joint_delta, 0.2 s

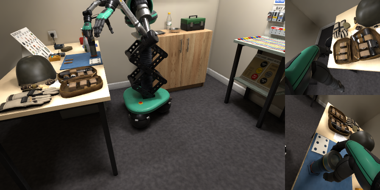R joints 113 38 -113 108 109 -38 -19, 450 2 915, 0 0 -100, 20 98 0, 66, tips 15 6 124, 23 87 125, 6 87 126, -10 40 65, -21 39 59. L joints 3 47 49 134 45 -114 26, 346 478 1032, 0 1 -100, -85 -53 -1, 96, tips 15 12 123, 21 -106 124, 4 -106 125, -12 -107 122, -28 -104 102. Torso joints 231. Base. Camera 377 1552 1207, -19 -84 -51, -97 25 -5

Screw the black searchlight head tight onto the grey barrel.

R400469609385634330156501t500499500i500500500m500501499r500500500l499501499 L499500499499499501499500 B500500500
